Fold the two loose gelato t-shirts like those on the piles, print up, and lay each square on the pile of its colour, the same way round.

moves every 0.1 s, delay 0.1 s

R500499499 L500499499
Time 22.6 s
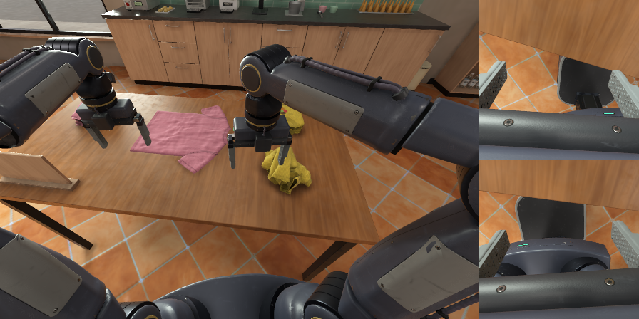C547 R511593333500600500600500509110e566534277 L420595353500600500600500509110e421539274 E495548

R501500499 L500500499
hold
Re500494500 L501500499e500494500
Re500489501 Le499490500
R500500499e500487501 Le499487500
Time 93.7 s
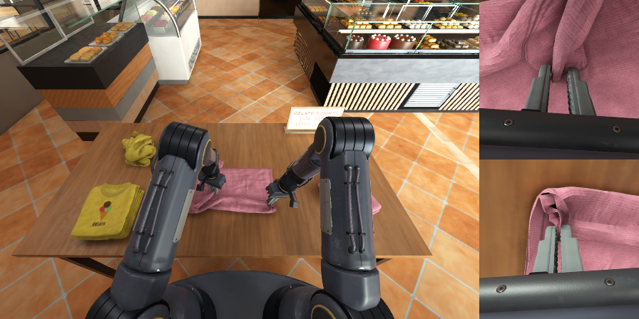C548 R533694358466594500409467476004e553568324 L471693372500600500410500543016e472572324 E500549

hold
L500500499500500500493
hold
L500499499
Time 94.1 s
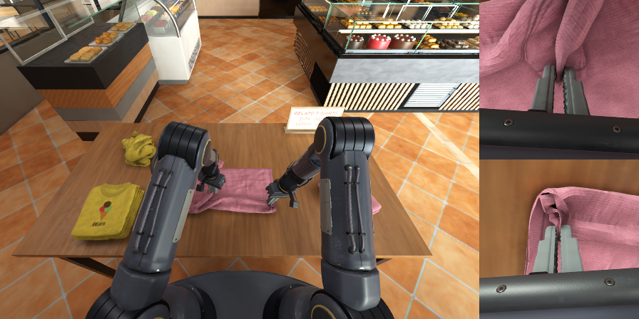C548 R533694358466594500409467476004e553568324 L471693372500600500410500543007e472572324 E500549

Le495501502
L500499499500500500495
hold
hold
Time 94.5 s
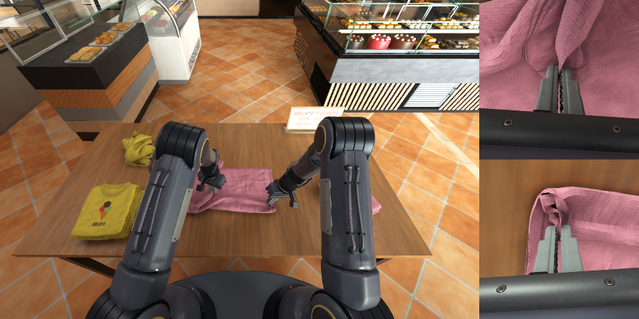C548 R533694358466594500409467476004e553568324 L471693372500600500410500543002e470572324 E500549

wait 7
R500498498501497500500 L499495499500502500500
R500497497502494499500 L497490498500506500500
R500496495503490498500 L496484496500510499500
R500494495505487498500 L495481493500512499500
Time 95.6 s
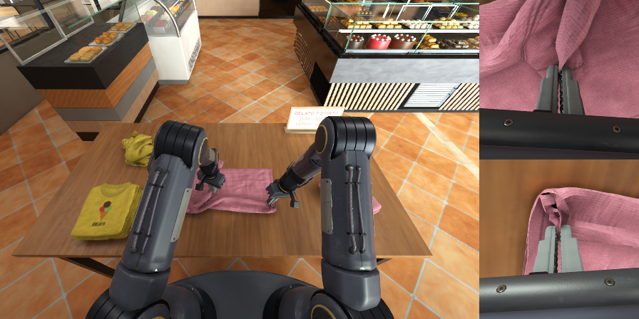C548 R533694358466594500410468472004e553567324 L470692372500600500411500546002e470571323 E500549

R499493494505484498500 L494479492500514500500
R499493493505483498500 L494478491500516500500
R499494493505484498500 L494480491500516500500
R499493494506483498500 L493480490500515500500
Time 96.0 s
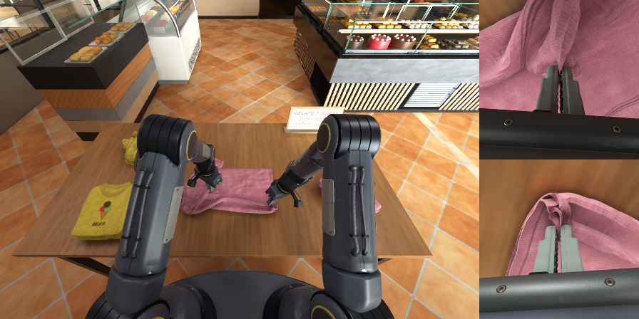C548 R533691356469595499417473451004e553565322 L468683369500600500422500563002e465564320 E500549

R500493493505483497500 L493481488500515500500
R500493493505483496500 L492481486500516501500
R499494492505483496500 L492481485500516501500
R499494493504483497500 L492481484499516500500
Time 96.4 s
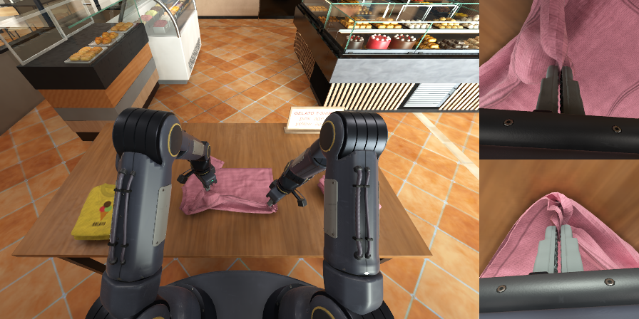C548 R533689353473596500431480431004e553561320 L465676365500600500438500578002e460556314 E500549

R499494493504483497500 L493484483499515500500
R500494492504483496500 L492485482500515500500
R499494492504483496500 L493486482500515500500
R499495492504483496500 L493487483500515500500
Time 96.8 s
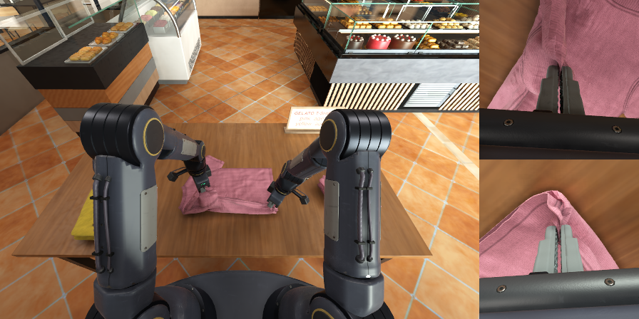C548 R533687351478597500449488415004e551558317 L462669358500600500457500590002e455550308 E500549

R500496492504483496500 L493490484500515500500
R500496492503483496500 L494491484500514500500
R500497491502483496500 L495491483500514500500
R499497491502483497500 L495492484500513500500
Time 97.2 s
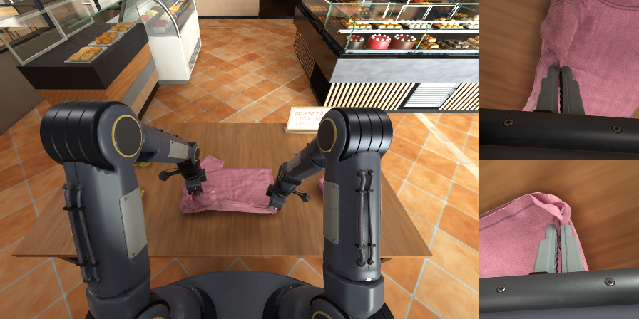C548 R533685348483599500471495404004e549556315 L459664352500600500477500597002e450545302 E500549

R500497491503484497500 L495493484500513500500
R500498492503485497500 L496495485500512501500
R500499494502488497500 L497496488500509501500
R500499495501491497500 L498497491499507500500
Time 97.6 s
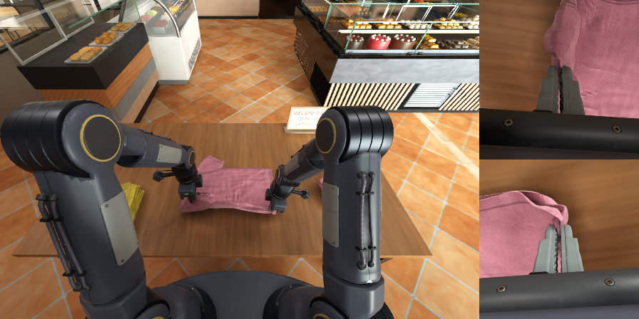C548 R532684345488599500494499400004e547554313 L457662345500600500496500600002e446542297 E500549

hold
R500499498500498500500 L499500498500501500500
L500500499
hold
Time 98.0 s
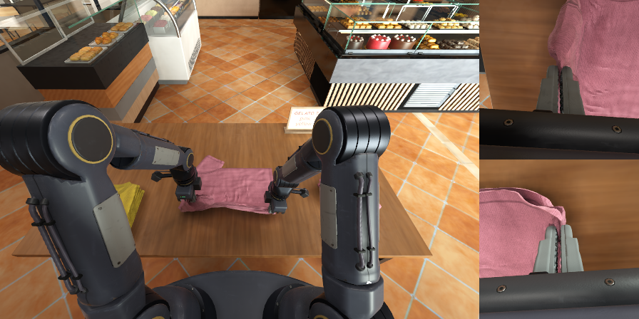C548 R532684343490600500502500400004e546554312 L457661343500600500502500600002e445541296 E500549

hold
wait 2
R500500498501497499500 L500500496500503500500
R500501496501493498500 L500502492500505500500
R500502494501489497500 L499505487500509500500
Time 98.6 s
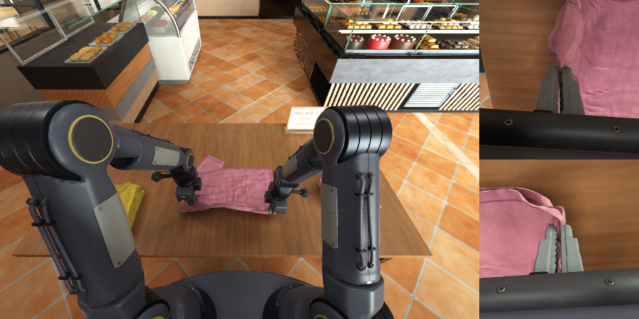C548 R532684343490600500504500400004e546554312 L457661343500600500503500600002e444541296 E500549

R500502493501486497500 L499507483500511500500
R500503493501484497500 L499508482501513500500
R500503492500483497500 L500508481500514501500
R501503492500482496500 L500509482500514501500
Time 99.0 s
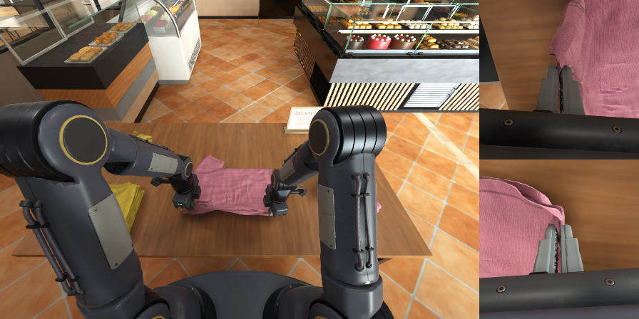C548 R532685341494600500522501402004e543554312 L457664337500600500518500598002e443541295 E500549

R501503493501482496500 L500510483500514500500
R500503494501483497500 L499511483500514500500
R500503494501483498500 L500511483500514500500
R501504493501483499500 L500512484500513500500
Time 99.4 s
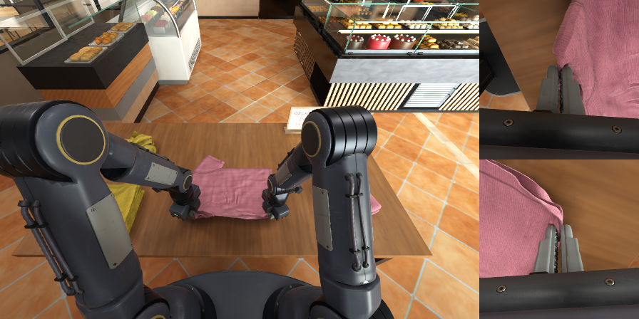C548 R532686339499600500546500411004e540554312 L456669330500600500537500593002e443541295 E500549

R501504493500482500500 L500513484500513500500
R500504494500483500500 L500513485500513500500
R500504494500483500500 L500514486500514500500
R500504493500482500500 L500514486500514500500
